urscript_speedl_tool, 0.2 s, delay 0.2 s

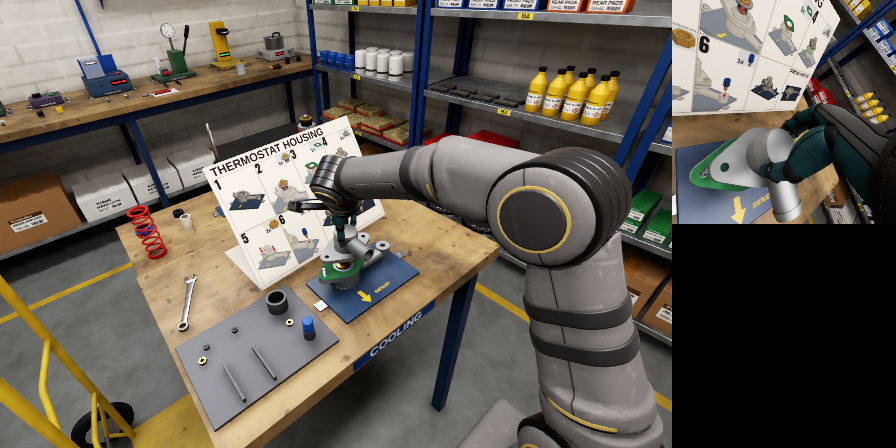R -7 453 581, -1 100 -1, 24 1 97, 43, tips 14 11 105, 19 67 105, 3 66 105. Base. Camera 583, -4 59 81, 100 6 0

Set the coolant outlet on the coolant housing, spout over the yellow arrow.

speedl(in_tool([0.000, 0.001, 0.003, 0.00, 0.00, 0.00]), a=5)
rq_move(165)
set_thumb([0.000, 0.000, 0.000])
set_index([0.000, 0.000, 0.000])
set_middle([0.000, 0.000, 0.000])
set_base([0.000, 0.000, 0.00])
